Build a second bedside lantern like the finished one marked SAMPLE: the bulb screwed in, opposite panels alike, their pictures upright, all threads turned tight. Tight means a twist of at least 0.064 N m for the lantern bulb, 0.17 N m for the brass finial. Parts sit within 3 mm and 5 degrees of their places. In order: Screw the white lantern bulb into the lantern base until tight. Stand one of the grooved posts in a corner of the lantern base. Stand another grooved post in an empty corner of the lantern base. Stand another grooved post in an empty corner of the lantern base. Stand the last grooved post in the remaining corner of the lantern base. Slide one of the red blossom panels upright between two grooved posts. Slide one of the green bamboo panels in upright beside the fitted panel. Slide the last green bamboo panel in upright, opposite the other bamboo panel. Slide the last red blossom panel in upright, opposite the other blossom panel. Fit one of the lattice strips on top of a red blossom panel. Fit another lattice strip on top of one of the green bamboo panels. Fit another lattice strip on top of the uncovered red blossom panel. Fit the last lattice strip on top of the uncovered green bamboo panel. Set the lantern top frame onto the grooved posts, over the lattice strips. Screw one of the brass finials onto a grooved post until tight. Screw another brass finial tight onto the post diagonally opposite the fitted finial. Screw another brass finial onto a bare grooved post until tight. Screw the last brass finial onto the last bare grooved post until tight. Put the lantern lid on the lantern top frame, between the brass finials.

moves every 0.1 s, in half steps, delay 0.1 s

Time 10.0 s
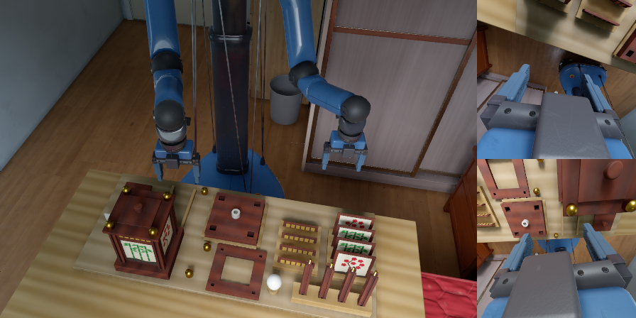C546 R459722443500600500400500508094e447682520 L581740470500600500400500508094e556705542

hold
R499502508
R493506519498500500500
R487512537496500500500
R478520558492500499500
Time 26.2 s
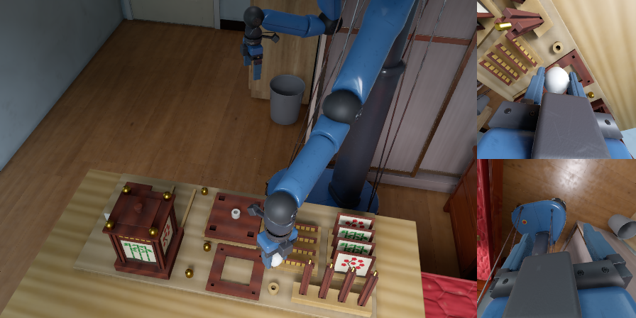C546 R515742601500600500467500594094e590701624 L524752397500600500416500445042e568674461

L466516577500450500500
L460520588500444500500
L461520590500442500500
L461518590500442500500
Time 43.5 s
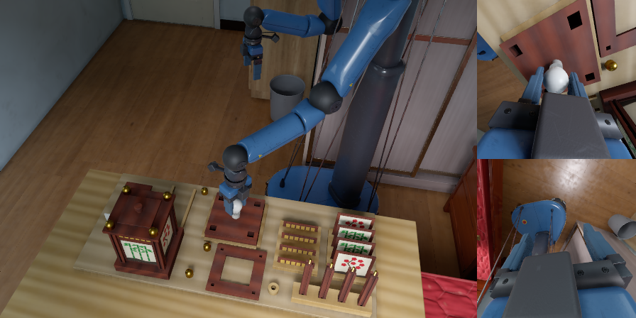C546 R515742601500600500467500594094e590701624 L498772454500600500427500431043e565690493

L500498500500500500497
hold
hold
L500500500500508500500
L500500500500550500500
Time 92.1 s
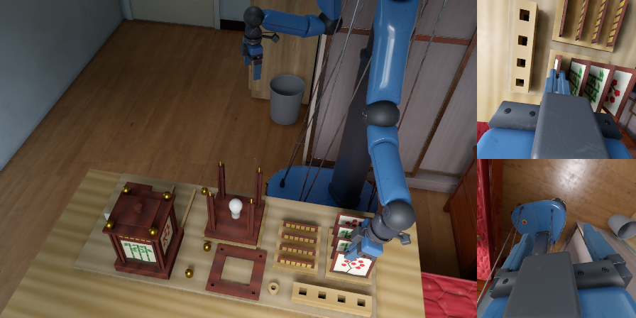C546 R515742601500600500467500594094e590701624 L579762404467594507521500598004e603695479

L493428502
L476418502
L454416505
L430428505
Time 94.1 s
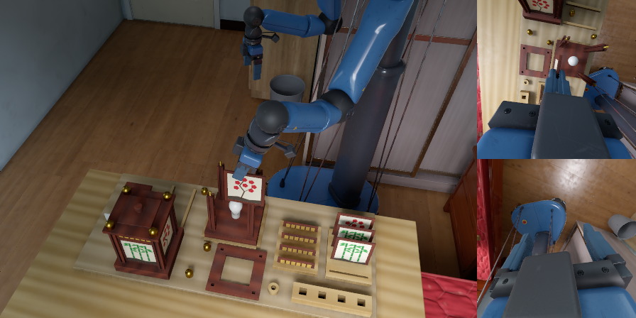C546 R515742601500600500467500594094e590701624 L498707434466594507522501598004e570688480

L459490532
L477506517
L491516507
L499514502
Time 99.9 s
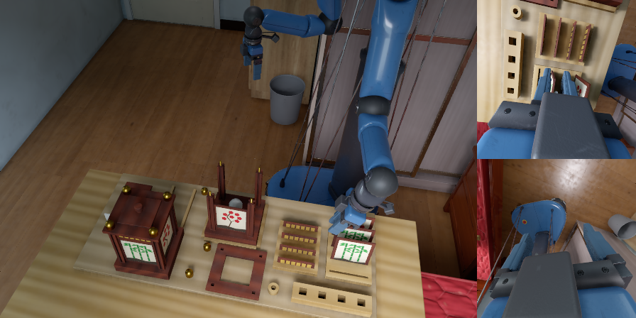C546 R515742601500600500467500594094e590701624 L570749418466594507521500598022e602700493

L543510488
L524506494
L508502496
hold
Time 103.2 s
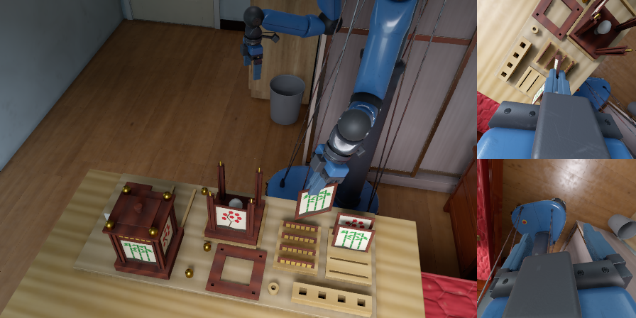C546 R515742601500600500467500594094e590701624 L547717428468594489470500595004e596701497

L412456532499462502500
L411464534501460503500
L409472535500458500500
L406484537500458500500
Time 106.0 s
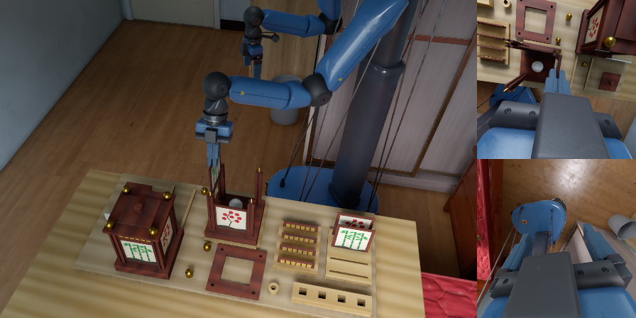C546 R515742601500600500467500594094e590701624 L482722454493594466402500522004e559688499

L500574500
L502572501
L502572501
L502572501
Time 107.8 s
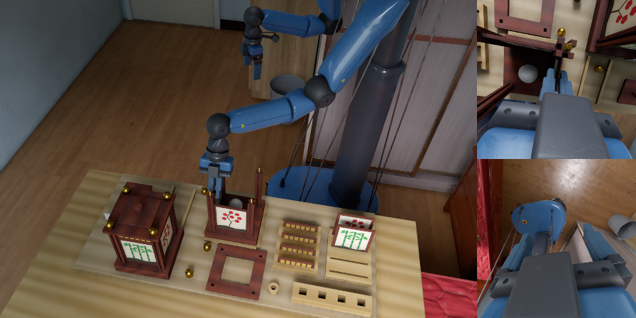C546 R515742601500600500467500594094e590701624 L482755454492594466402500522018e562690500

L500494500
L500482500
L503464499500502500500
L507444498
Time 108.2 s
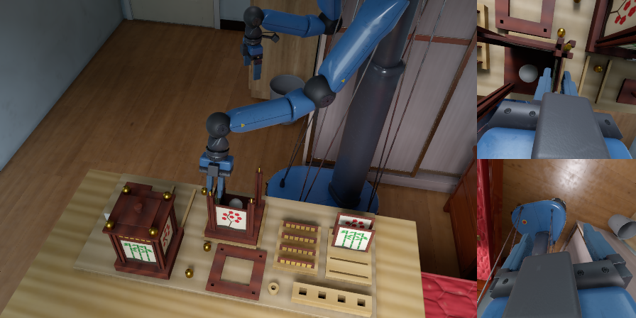C546 R515742601500600500467500594094e590701624 L482754454492594466402500522022e562690500

L519438494500508500500
L539446486500518500500
L562464480498528499500
L581480476498536499500
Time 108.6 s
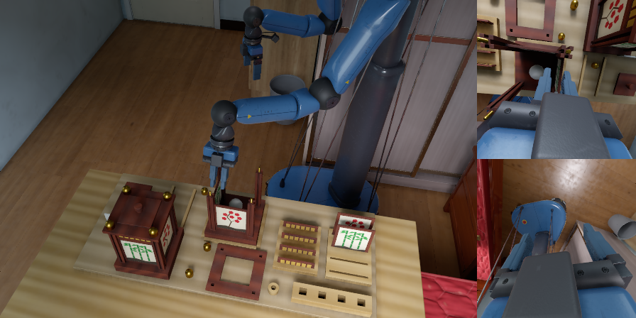C546 R515742601500600500467500594094e590701624 L487741452489594467404499529022e567693501

L593490472498540499500
L596494470497542501500
L595494472497544501500
L595496472497544501500
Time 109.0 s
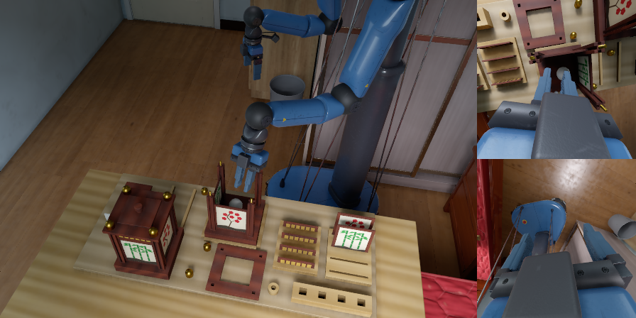C546 R515742601500600500467500594094e590701624 L506738447479593470417500556022e585700504

L594500474497542501500
L594504474497542501500
L594508474499542502500
L594512474500542500500
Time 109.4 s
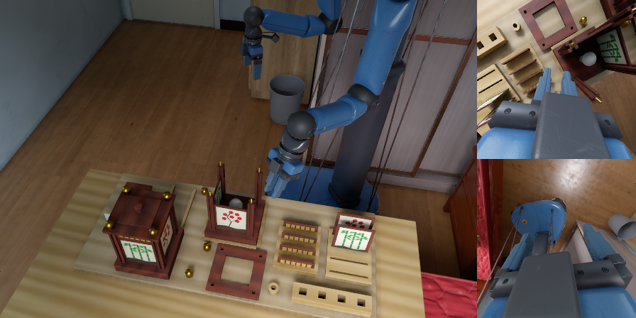C546 R515742601500600500467500594094e590701624 L527738441469592478441500580022e600703510

L594516474498542499500
L592522475497542501500
L592526475499542502500
L592528475499542502500
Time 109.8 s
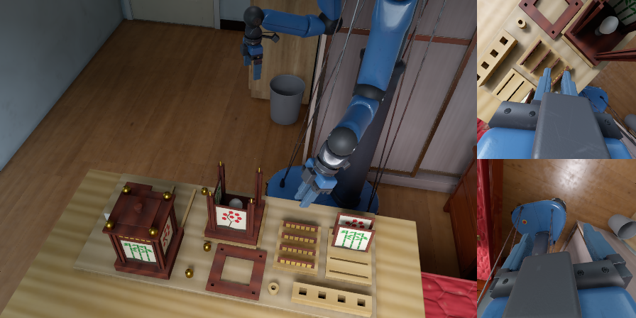C546 R515742601500600500467500594094e590701624 L548741435462592488470499595022e604703513

L594528476497542501500
L591528477498540499500
L584526479500538500500
L572522483500532500500
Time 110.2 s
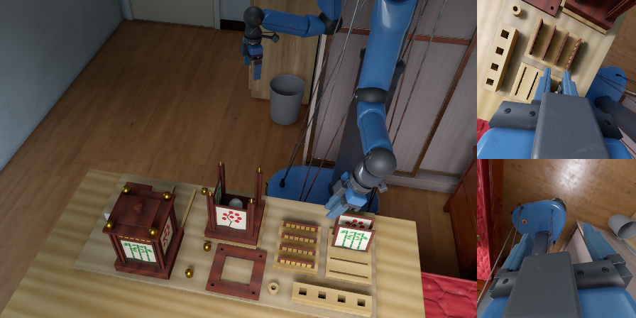C546 R515742601500600500467500594094e590701624 L569747430458591500501500600022e604703508

L552516487500524500500
L533510491501516498500
L518504496
hold
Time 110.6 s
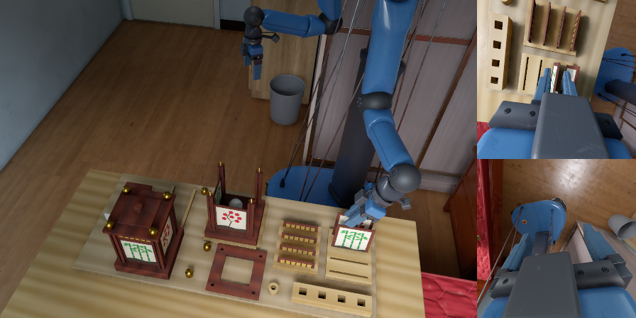C546 R515742601500600500467500594094e590701624 L581751427458590509520500598022e606702502

L500500500
hold
L500500500500502500500
hold
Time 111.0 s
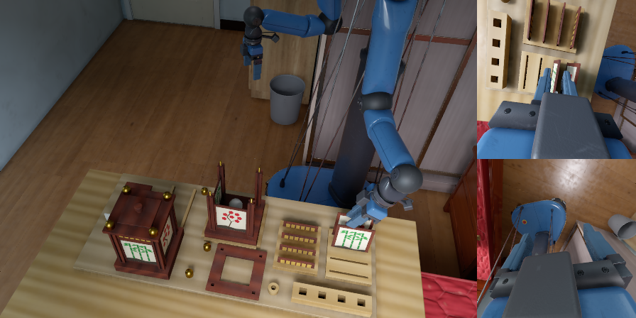C546 R515742601500600500467500594094e590701624 L582751427459591509521500598022e606702501

hold
L500512500
L500526500
L503538499500498500500
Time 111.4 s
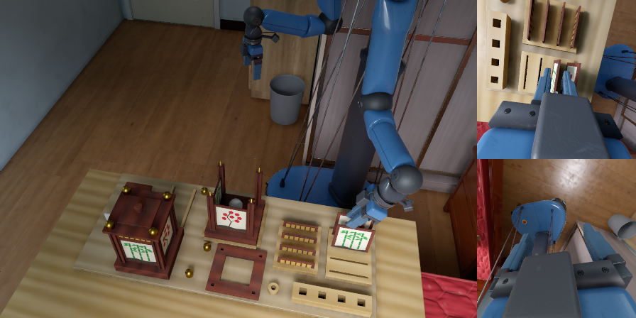C546 R515742601500600500467500594094e590701624 L582753426459591509521500598022e606702501

L503546499
L502540501
L502528501498500499478
L500514500
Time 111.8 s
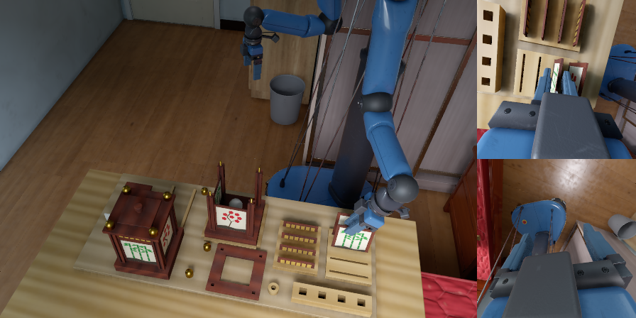C546 R515742601500600500467500594094e590701624 L582762427458590509521500598022e606702501

L500504500
hold
hold
hold
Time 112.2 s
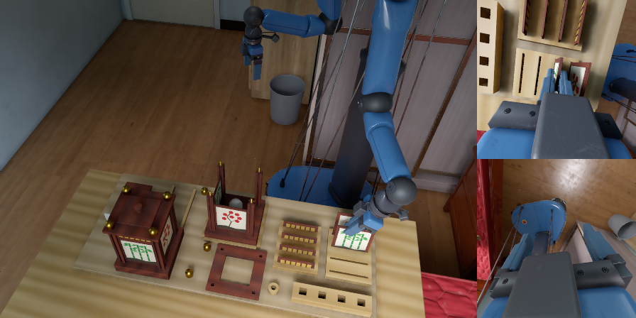C546 R515742601500600500467500594094e590701624 L582764426459591509521500598004e606702501

L500498500
L500488500
L500474500
L496454501500498500500
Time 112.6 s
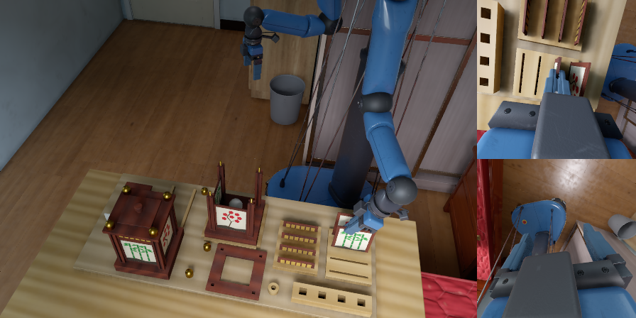C546 R515742601500600500467500594094e590701624 L582763426459591509521500598004e606702501

L487436500500492500500
L469430497500480500500
L446432496500468500500
L429438498501458503500
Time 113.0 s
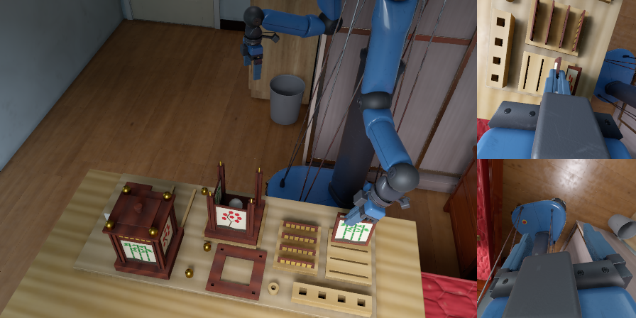C546 R515742601500600500467500594094e590701624 L579750426459591505513500599004e605702503

L420444499501452503500
L416446502500450500500
L415446506500448500500
L418446511499448502500
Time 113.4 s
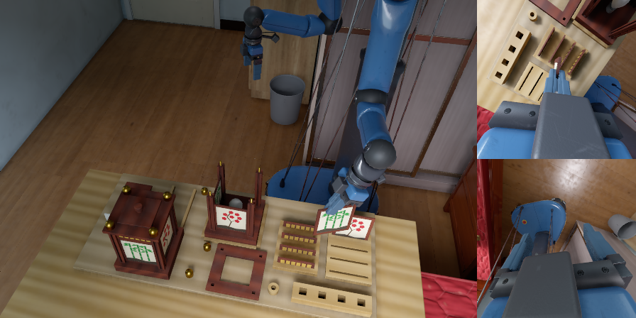C546 R515742601500600500467500594094e590701624 L562737426460591490478500597004e603703507

L419446513499450502500
L421448519501450503500
L422448523501450503500
L424448528500450500500
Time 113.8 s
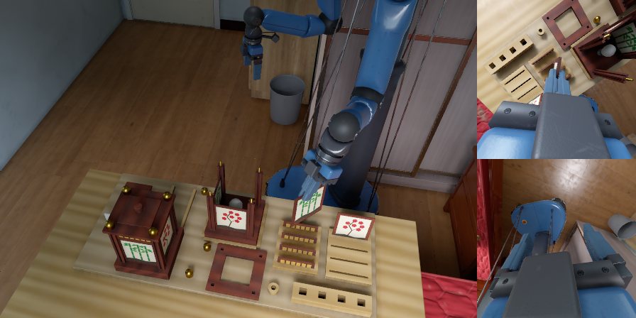C546 R515742601500600500467500594094e590701624 L544725429466591475442500581004e600702507

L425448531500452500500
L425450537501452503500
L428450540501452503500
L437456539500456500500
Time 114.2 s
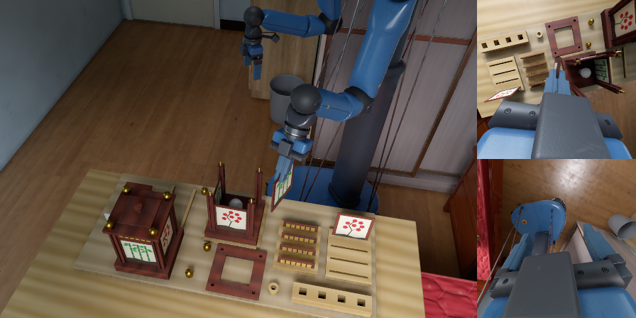C546 R515742601500600500467500594094e590701624 L527713436477591464416500554004e591701503

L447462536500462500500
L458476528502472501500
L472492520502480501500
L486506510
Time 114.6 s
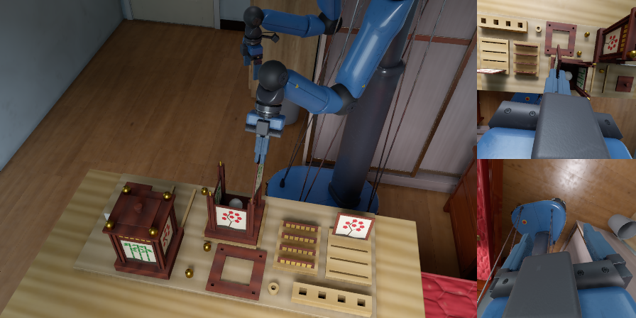C546 R515742601500600500467500594094e590701624 L514705444489591459404500527004e578697500

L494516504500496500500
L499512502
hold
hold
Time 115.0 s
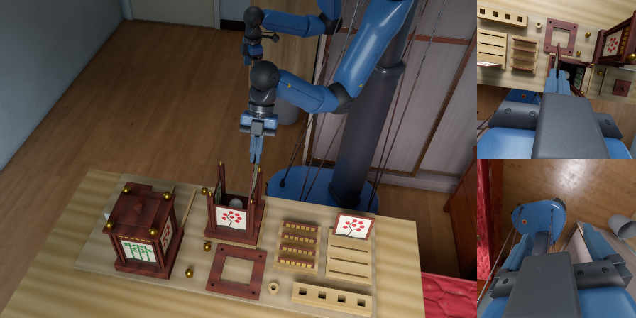C546 R515742601500600500467500594094e590701624 L512707445491591459402500522004e577697501

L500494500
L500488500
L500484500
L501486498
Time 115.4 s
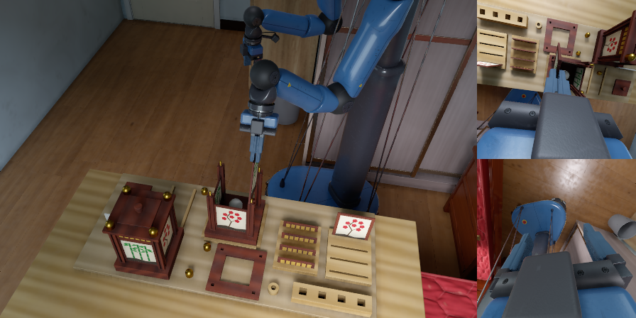C546 R515742601500600500467500594094e590701624 L512706445491591459402500522004e577697501

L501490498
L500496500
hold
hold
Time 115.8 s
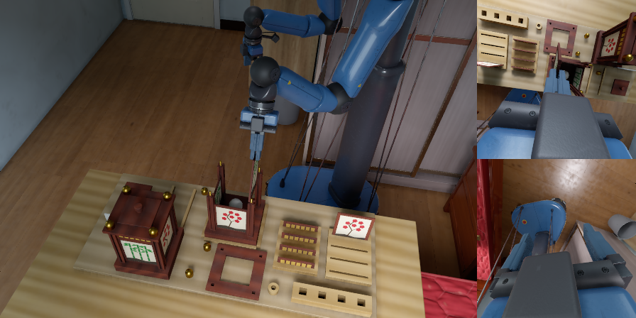C546 R515742601500600500467500594094e590701624 L512704445491591459402500522004e576697500

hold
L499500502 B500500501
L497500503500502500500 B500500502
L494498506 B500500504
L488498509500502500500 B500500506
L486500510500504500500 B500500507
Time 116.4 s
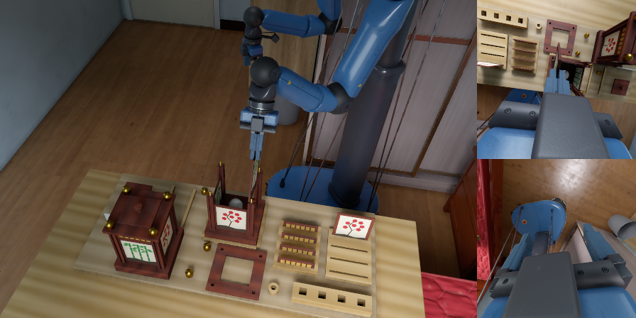C546 R515742601500600500466500594094e589701624 L512704445491591459402500522004e576696500

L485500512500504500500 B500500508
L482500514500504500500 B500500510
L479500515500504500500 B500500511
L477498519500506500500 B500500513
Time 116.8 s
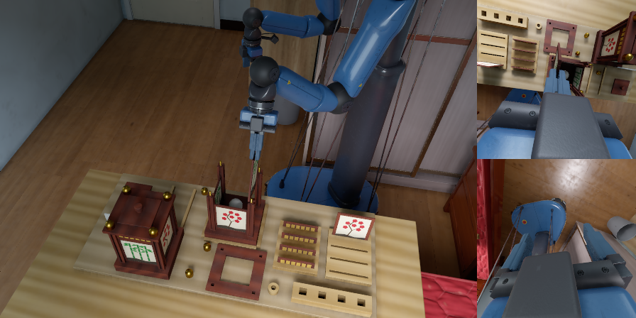C546 R514742598500600500464500593094e588701623 L512704446491591459402500522004e576696500

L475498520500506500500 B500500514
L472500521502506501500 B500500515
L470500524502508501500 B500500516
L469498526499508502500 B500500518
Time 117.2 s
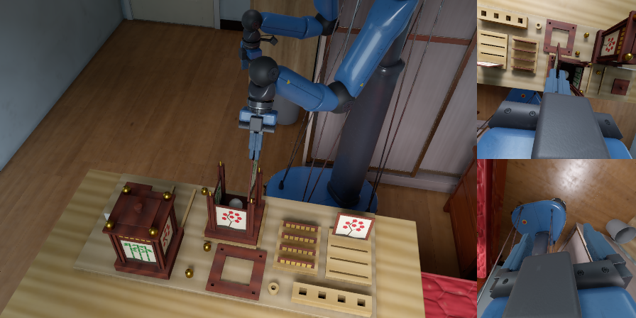C546 R513742594500600500460500592094e586701622 L511704446491591459403500522004e576695500

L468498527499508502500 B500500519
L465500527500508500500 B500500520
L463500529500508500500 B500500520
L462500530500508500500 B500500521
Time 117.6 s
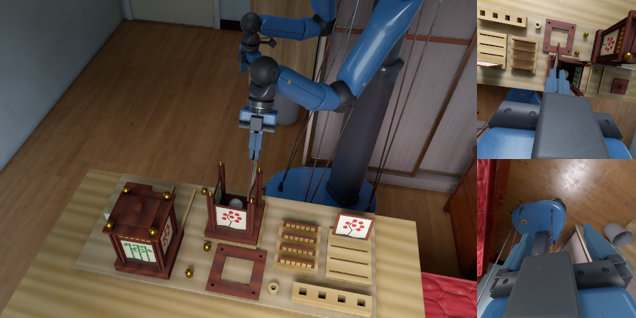C546 R512742589500600500454500589094e583701621 L511704446490591459403500523004e578694499

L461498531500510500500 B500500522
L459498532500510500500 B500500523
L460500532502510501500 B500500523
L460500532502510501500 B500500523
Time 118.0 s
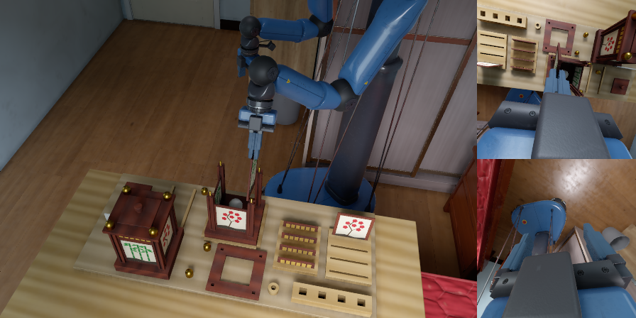C546 R511742582500600500448500586094e580701619 L511704446491591459403500523004e579693499

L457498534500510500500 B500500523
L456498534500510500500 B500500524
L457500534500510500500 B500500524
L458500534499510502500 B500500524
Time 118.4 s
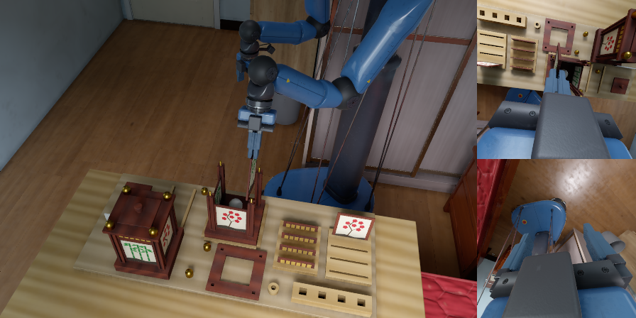C546 R511742575500600500442500582094e577701617 L511704446491591459403500523004e579691499

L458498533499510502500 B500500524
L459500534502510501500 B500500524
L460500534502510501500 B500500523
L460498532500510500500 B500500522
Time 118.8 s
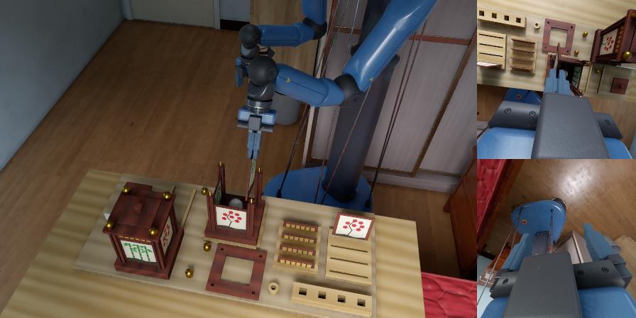C546 R511742568500600500436500577094e573701615 L510704447490591459403500523004e581689499

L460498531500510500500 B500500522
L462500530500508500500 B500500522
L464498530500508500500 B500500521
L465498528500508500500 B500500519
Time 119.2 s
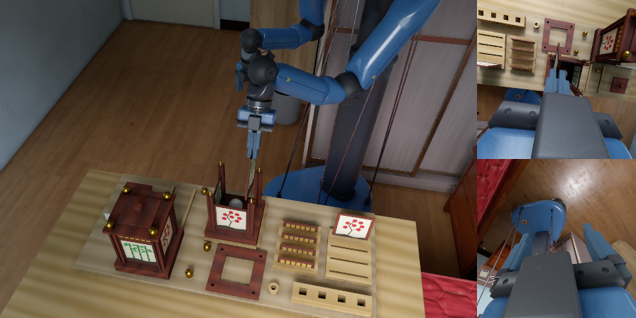C546 R512742561500600500431500573094e571701613 L510704447490591459403500523004e582687500

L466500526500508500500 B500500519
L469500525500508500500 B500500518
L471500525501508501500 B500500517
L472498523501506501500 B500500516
